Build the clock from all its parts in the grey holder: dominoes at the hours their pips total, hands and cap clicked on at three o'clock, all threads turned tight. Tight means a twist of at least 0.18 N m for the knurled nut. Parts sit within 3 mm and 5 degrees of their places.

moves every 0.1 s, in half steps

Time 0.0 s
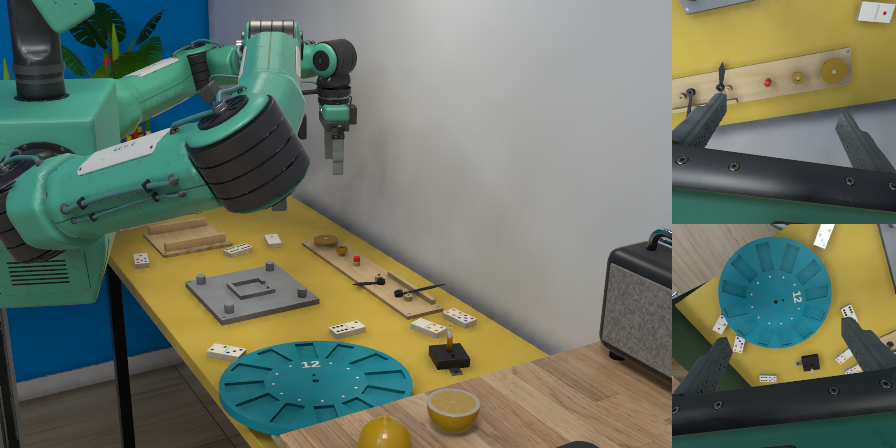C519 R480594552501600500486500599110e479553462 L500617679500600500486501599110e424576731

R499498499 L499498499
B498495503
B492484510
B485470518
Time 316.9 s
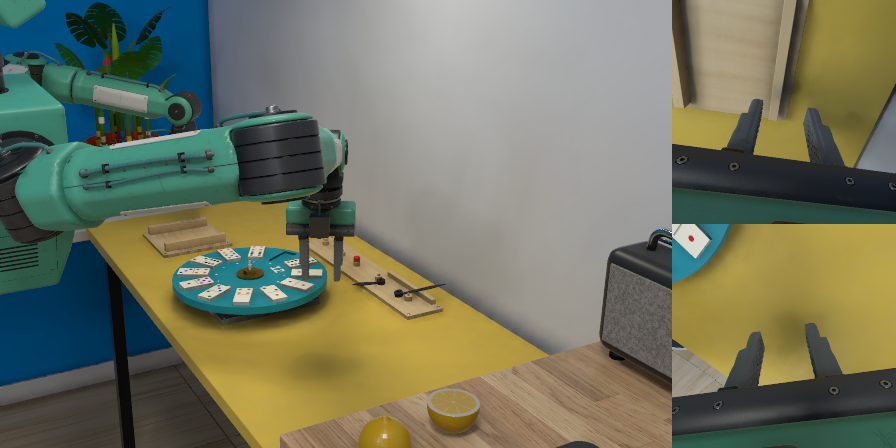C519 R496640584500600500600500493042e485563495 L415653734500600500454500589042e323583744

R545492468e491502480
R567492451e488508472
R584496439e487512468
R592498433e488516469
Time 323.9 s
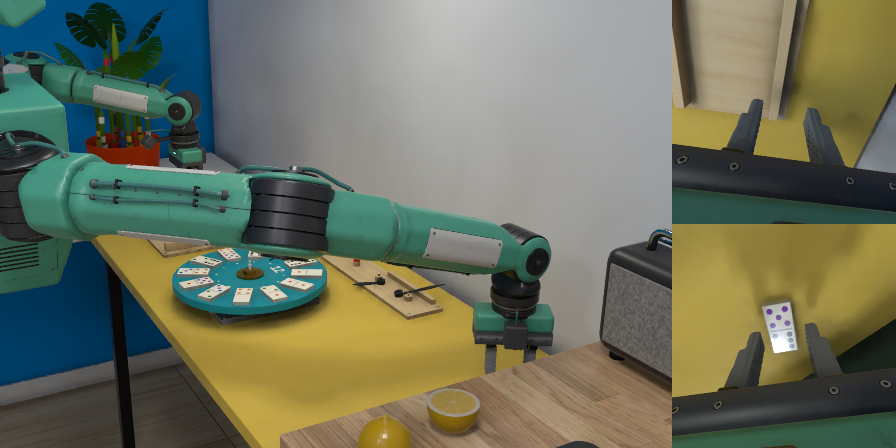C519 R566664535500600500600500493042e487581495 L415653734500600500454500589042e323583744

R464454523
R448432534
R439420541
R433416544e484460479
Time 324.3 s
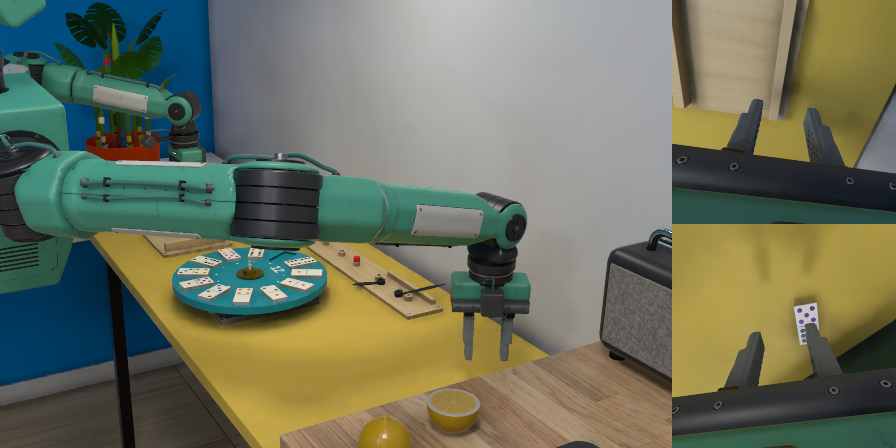C519 R557652542501600500600499493042e484575488 L415653734500600500454500589042e323583744

R430420547e486458486
R423436551e487470488
R413454555e491480492
R408474561
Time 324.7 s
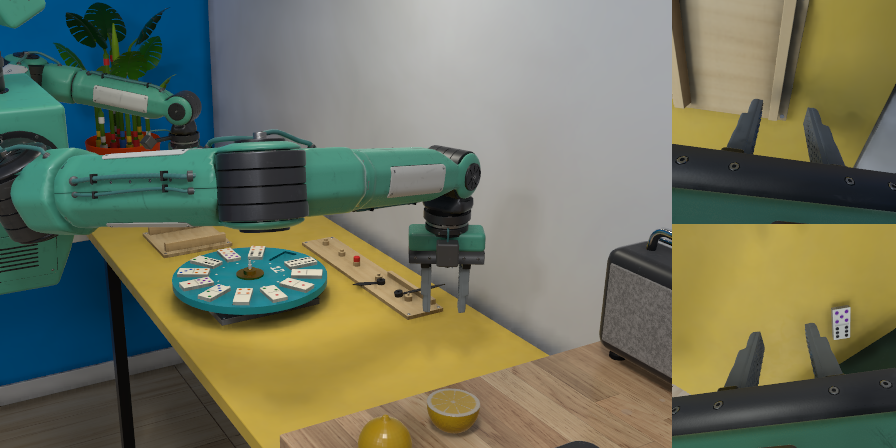C519 R541638553501600500600499493042e480568484 L415653734500600500454500589042e323583744

R405488564
R402498564
R404498566e507486518
R405498564e510482527
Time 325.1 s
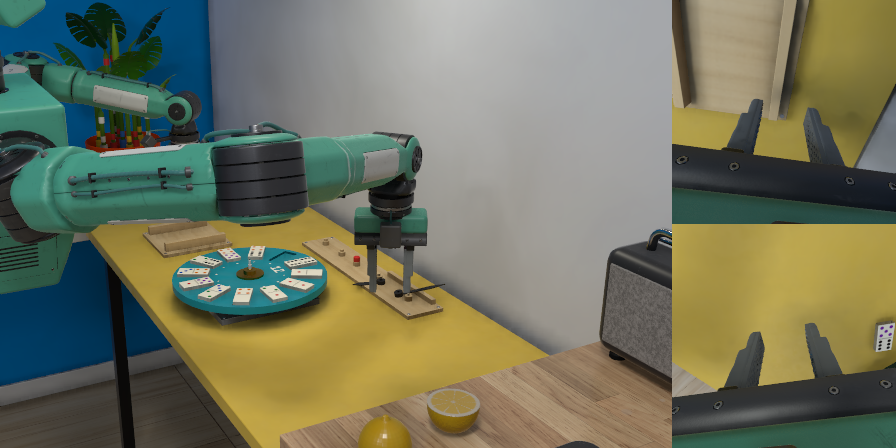C519 R521637567501600500600499493042e480566485 L415653734500600500454500589042e323583744

R405500564e513484532
R406504560500500503500e516488538
R415506557e518488542
R434512542
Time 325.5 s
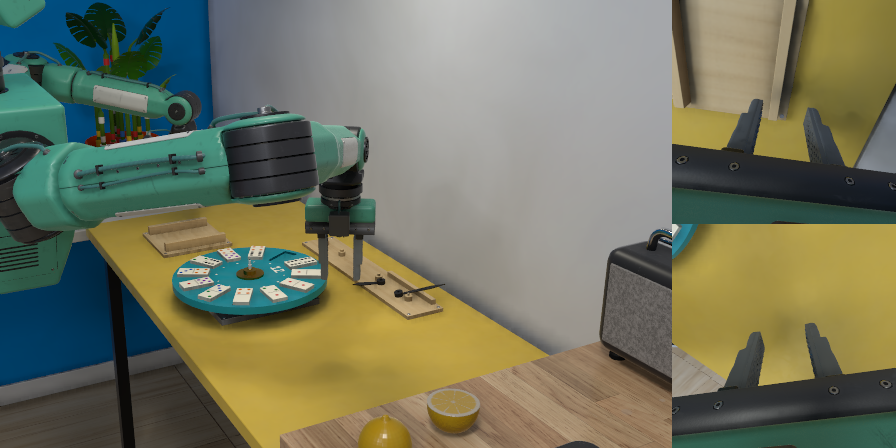C519 R504637579500600500600500493042e483562492 L415653734500600500454500589042e323583744

R455516526
R478510512
R492502503
hold
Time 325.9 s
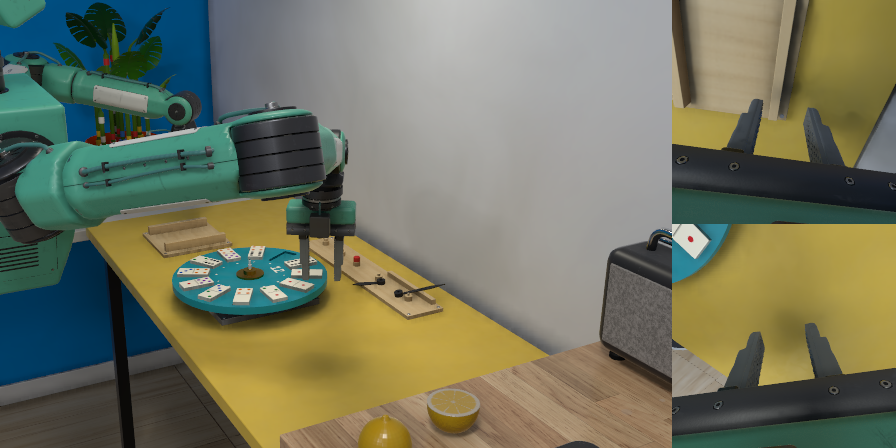C519 R496640584500600500600500493042e485562496 L415653734500600500454500589042e323583744

hold
R521496484
R546492467
R570492451
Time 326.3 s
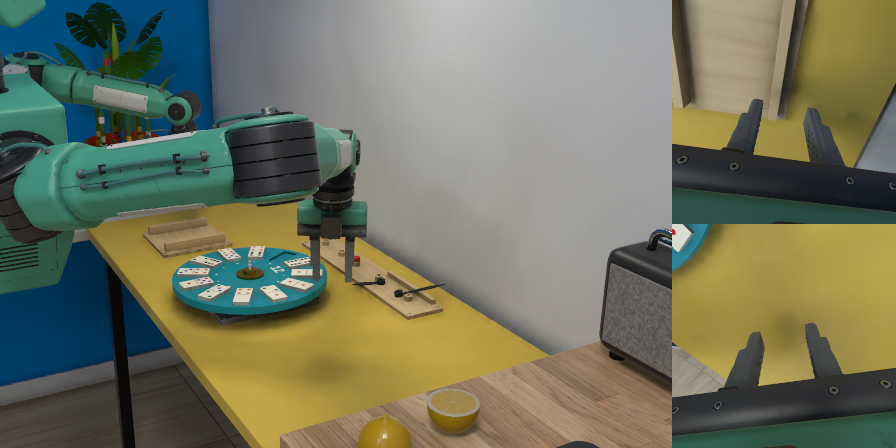C519 R503639580500600500600500493042e484563493 L415654734500600500454500589042e323583744

R584496439e487510468
R591498435
R592498436
R592498436
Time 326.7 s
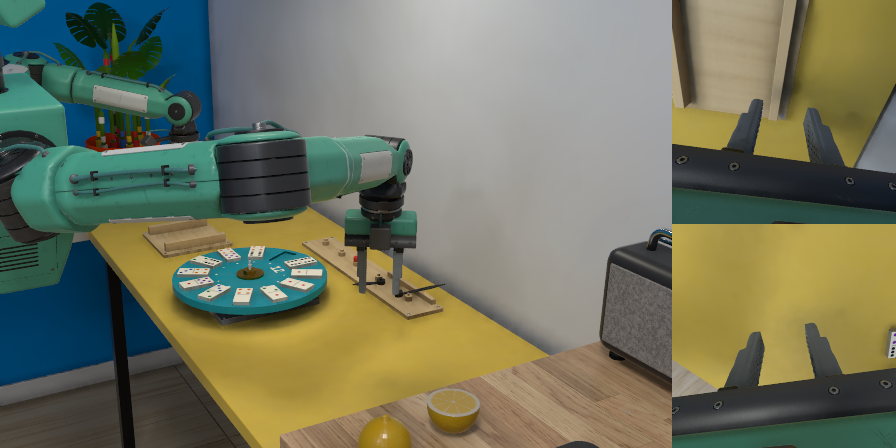C519 R522639567499600500600501493042e481566486 L415653734500600500454500589042e323583744

R591498435
R591500435e500508497
R589506436500500497500e504502507
R588520440e509512511
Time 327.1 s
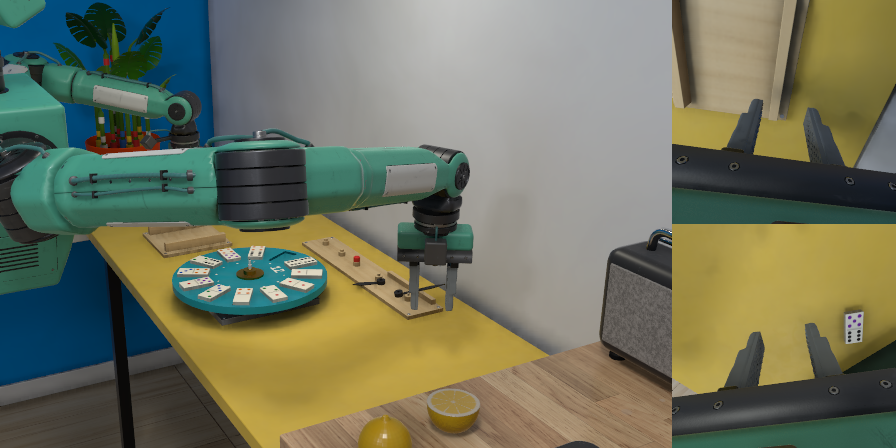C519 R539640555499600500600501493042e481568485 L415653734500600500454500589042e323583744

R584538442e516524518
R575558448e519530524
R568570452e520528531
R561574456
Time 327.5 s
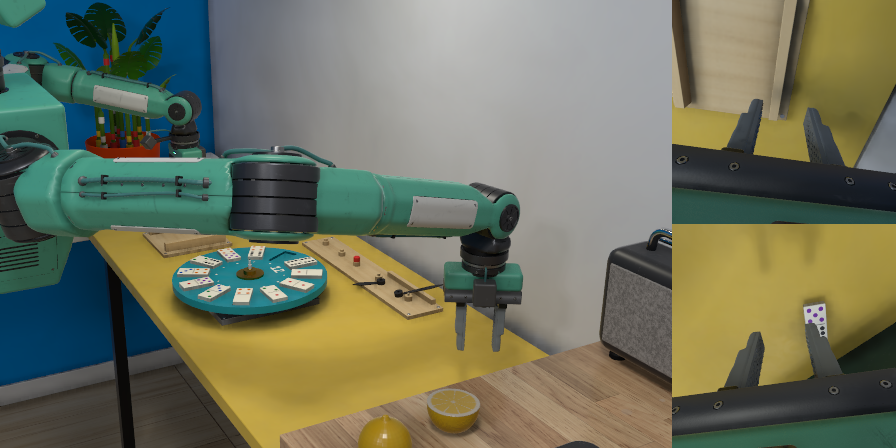C519 R557653542499600500600501493042e484574489 L415654734500600500454500589042e323583744

R556570459
R543556469
R532540478
R515518490
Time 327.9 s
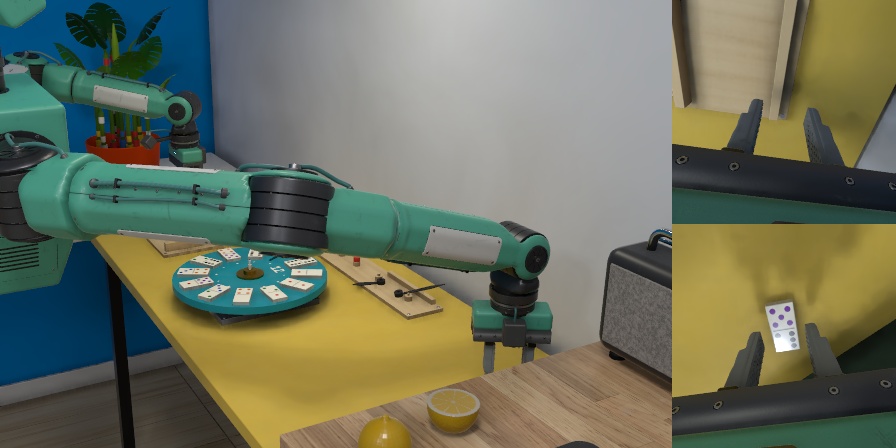C519 R566664535500600500600500493042e487580494 L415653734500600500454500589042e323583744

hold
R497498500
hold
hold
hold
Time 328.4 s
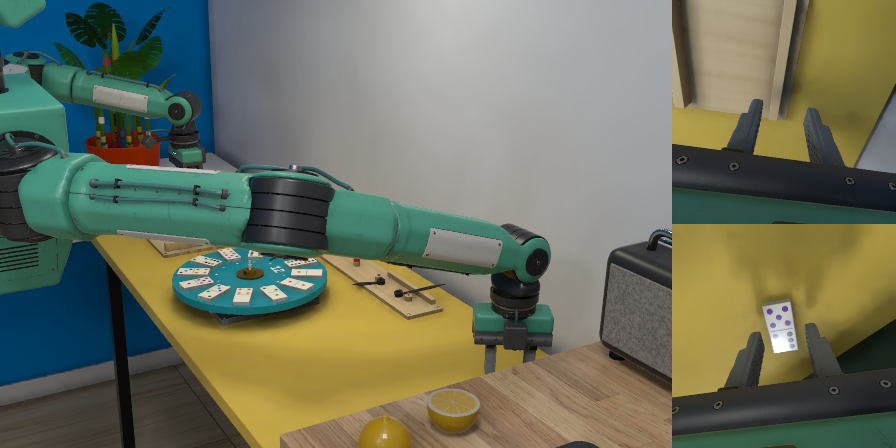C519 R566664535500600500600500493042e487581495 L415653734500600500454500589042e323583744

R483476512
R465454525
R448430534
R439420538
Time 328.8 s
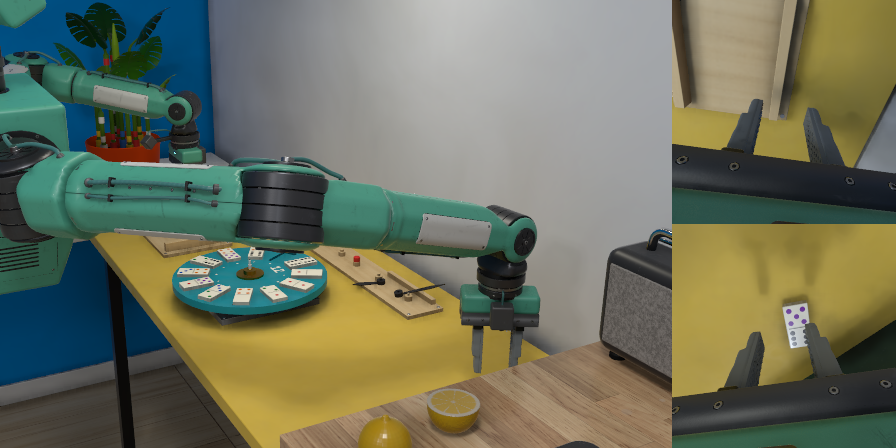C519 R560656540500600500600500493042e485576490 L415653734500600500454500589042e323583744

R433416544
R430422547e484464482
R423436551e487468488
R413452558e490472493
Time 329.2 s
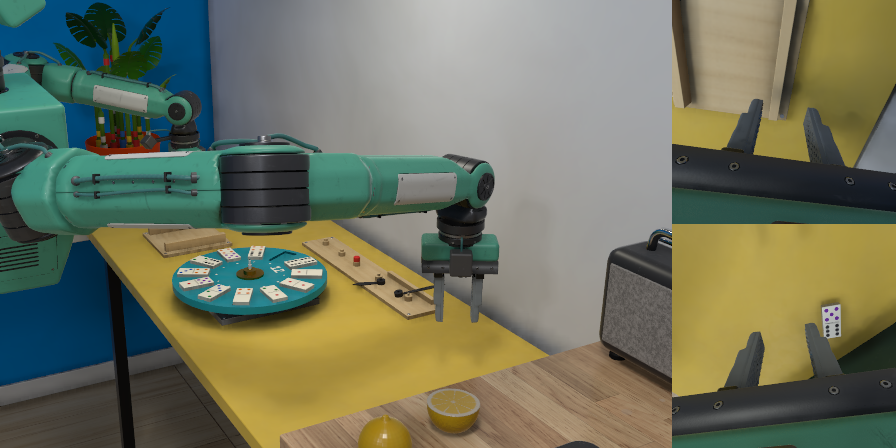C519 R548642548501600500600499493042e481569485 L415653734500600500454500589042e323583744

R408472561
R405488561
R404498563
R404500566
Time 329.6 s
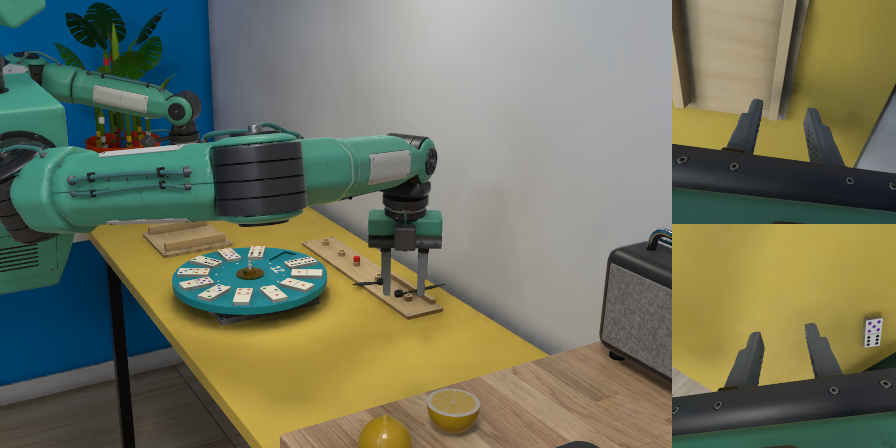C519 R526637563501600500600499493042e480566484 L415653734500600500454500589042e323583744

R404500566e512484528
R404500566
R408502561
R415506557
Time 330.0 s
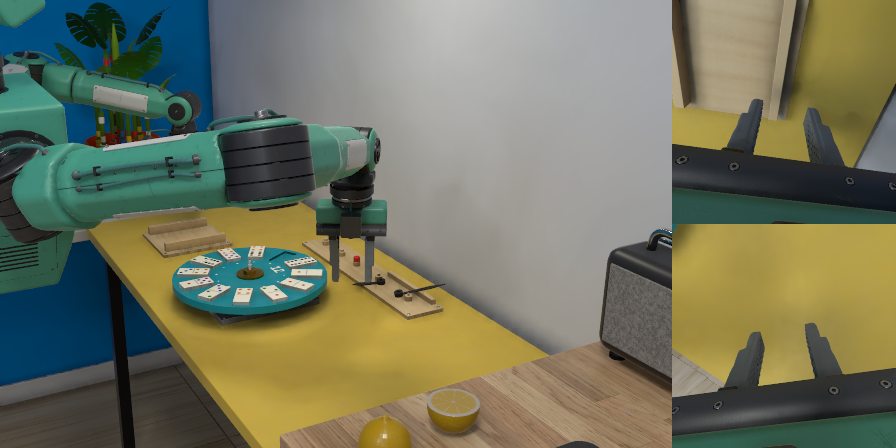C519 R507637578501600500600499493042e482563490 L415653734500600500454500589042e323583744

R434512542500500503500
R455516526
R478510512
R492502503
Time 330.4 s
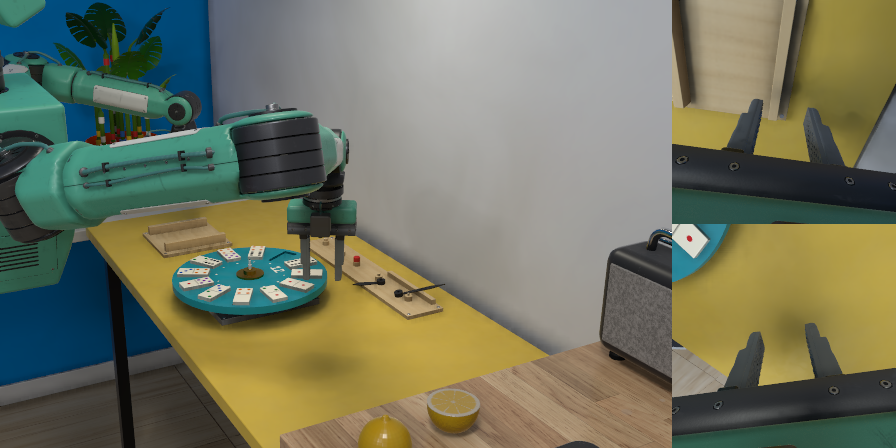C519 R497640584500600499600500493042e485563495 L415654734500600500454500589042e323583744

Re500494506
hold
hold
R521496484
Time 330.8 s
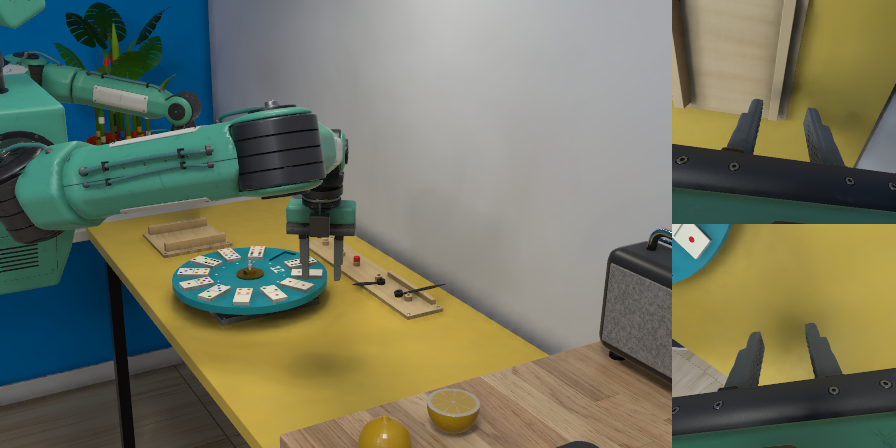C519 R496640585500600500600500493042e485562496 L415653734500600500454500589042e323583744

R546492467
R568494449
R584496439
R591498435e488512472
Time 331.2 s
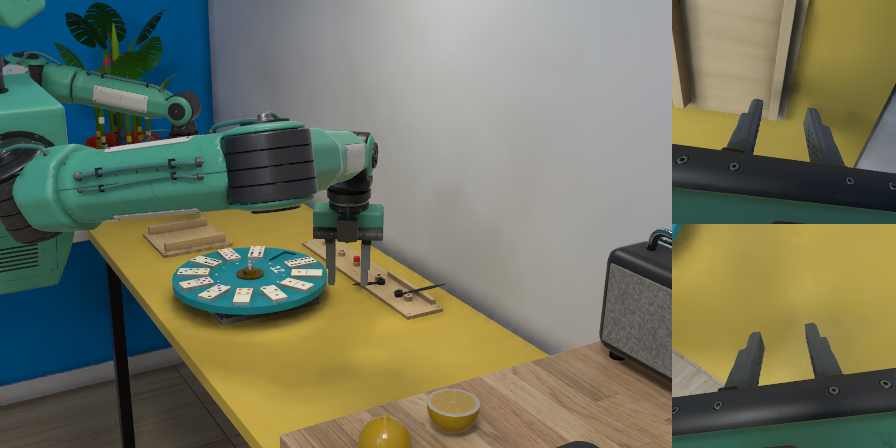C519 R510639575499600500600501493042e482565489 L415653734500600500454500589042e323583744

R592498436e491506480
R591496437500500497500
R591498435
R591502435
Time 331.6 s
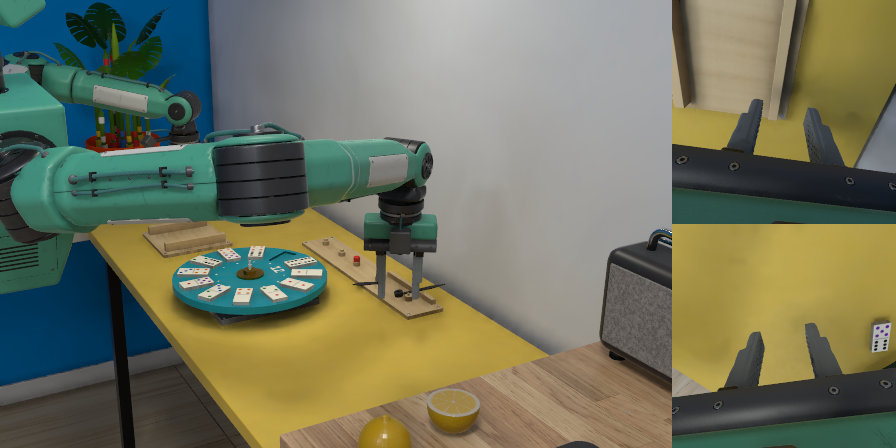C519 R529639562500600500600500493042e480567485 L415653734500600500454500589042e323583744

R592506436
R588522437e510514513
R582538443e513516518
R575556448e519524526
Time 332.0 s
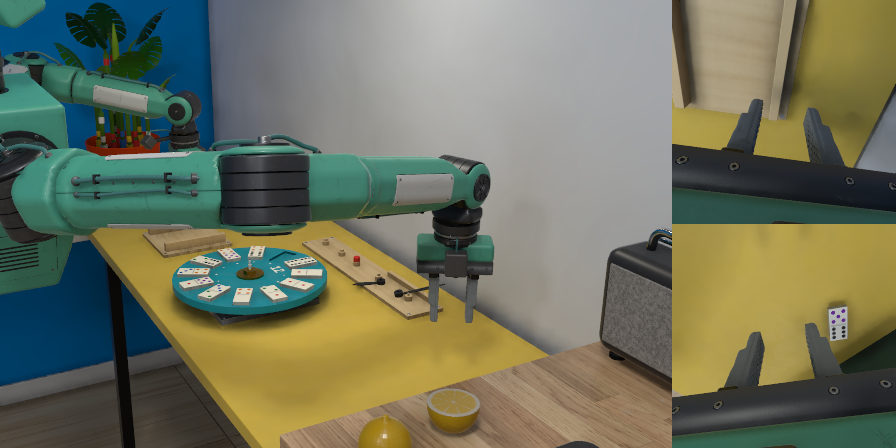C519 R548644548500600500600501493042e482571486 L415653734500600500454500589042e323583744

R568570452e522528532
R561574456e523538533
R557568461e523540536
R545556468e520536534
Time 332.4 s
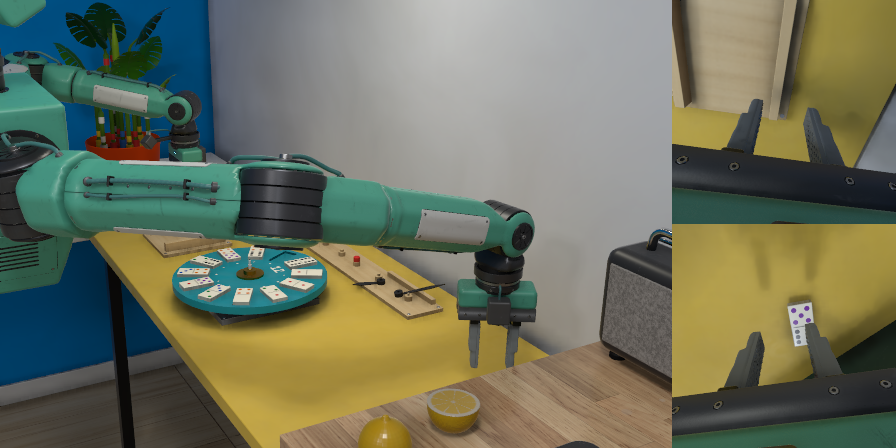C519 R562658538499600500600501493042e486578492 L415653734500600500454500589042e323583744

R532540478e513522529
R515520490e509510520
Re504506510
hold
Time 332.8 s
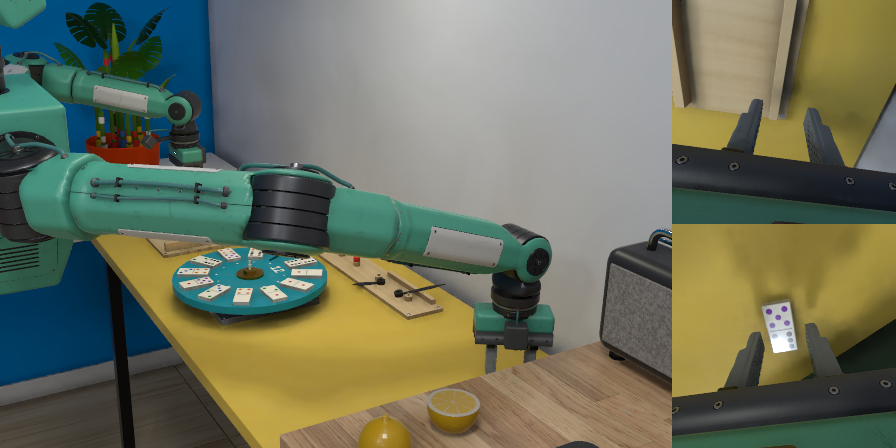C519 R566664535500600500600500493042e488580495 L415653734500600500454500589042e323584744

hold
hold
hold
R483476512
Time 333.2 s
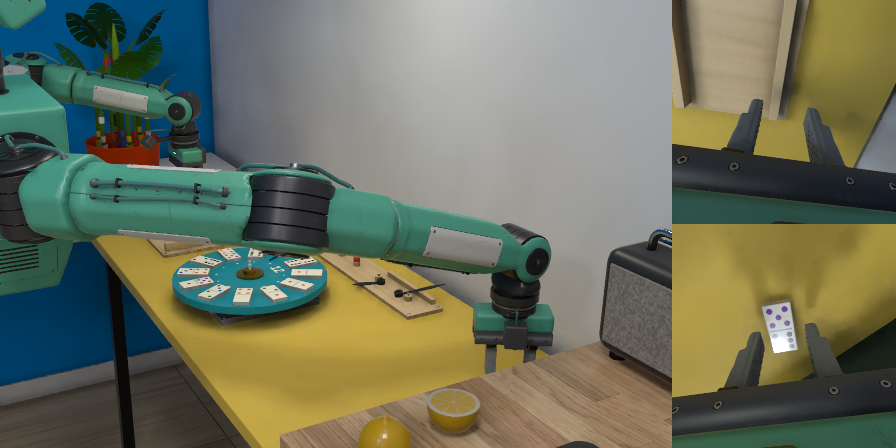C519 R566664535500600500600500493042e488580495 L415653734500600500454500589042e323584744

R464454523
R448432534
R437422539
R433416544
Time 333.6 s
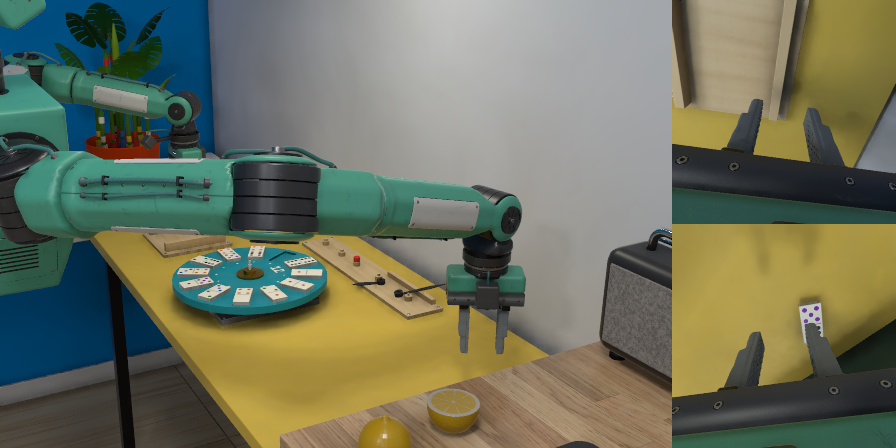C519 R555649543501600500600499493042e484574489 L415653734500600500454500589042e323584744

R430420547
R422434552
R415452557
R409474560e496480499
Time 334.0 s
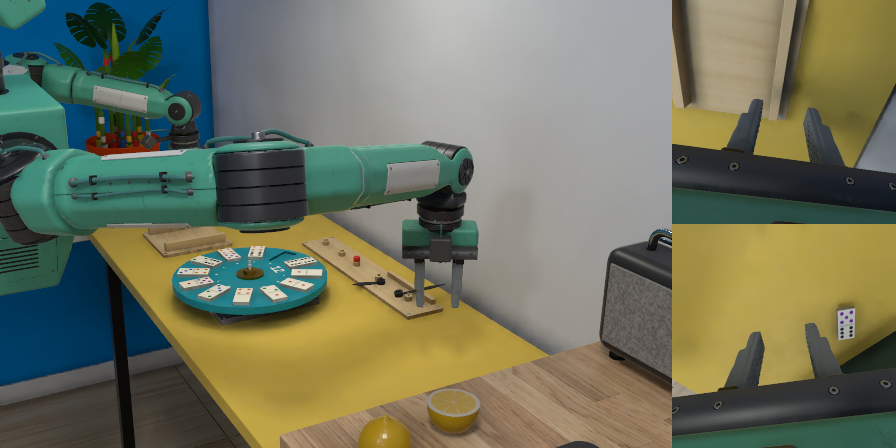C519 R539637555501600500600499493042e480568484 L415653734500600500454500589042e323584744

R405490564e500482506
R402498564e503484511
R402500564
R402500564
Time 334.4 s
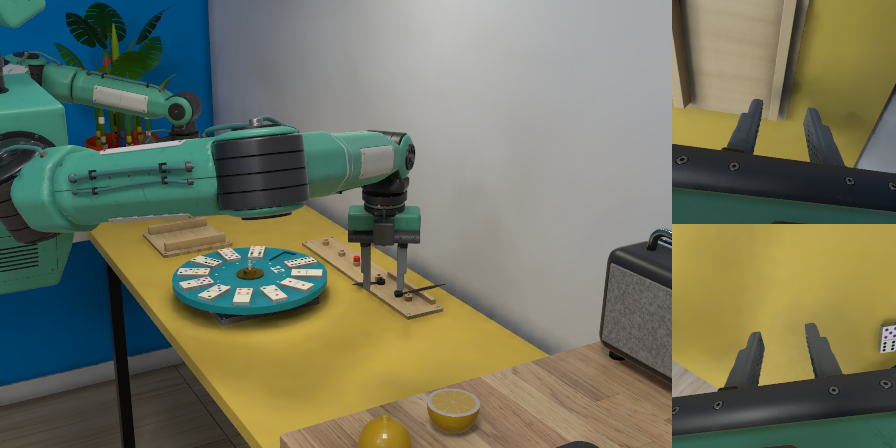C519 R519637569501600500600499493042e480565486 L415653734500600500454500589042e323583744

R405500564
R408504561
R416506555e516484541
R434512542
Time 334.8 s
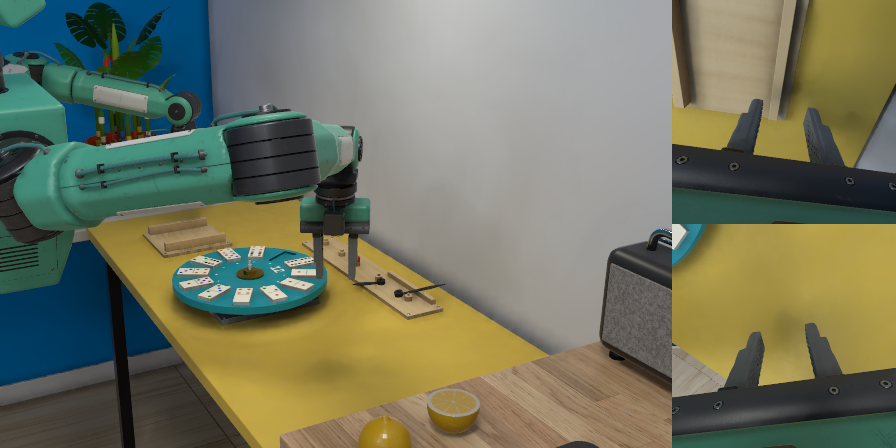C519 R501638582501600499600499493042e483562492 L415653734500600500454500589042e323583744

R454514528
R476512513
hold
hold
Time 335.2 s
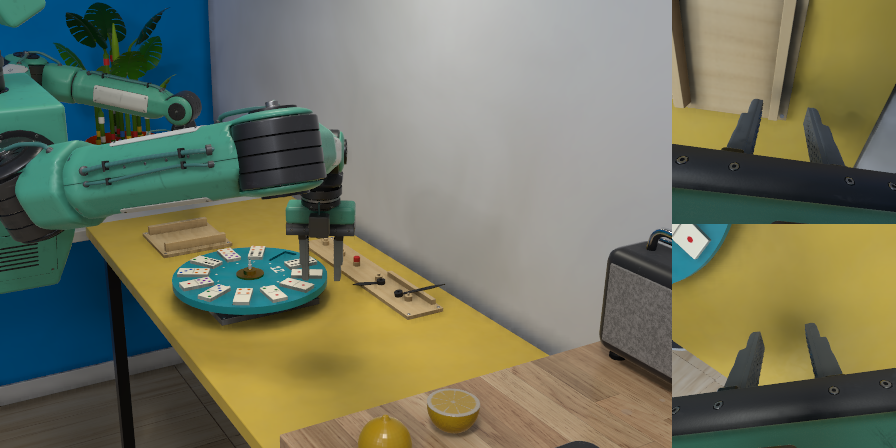C519 R496640584501600500600499493042e485562496 L415653734500600500454500589042e323583744

hold
R521494484
R545490468
R568492449
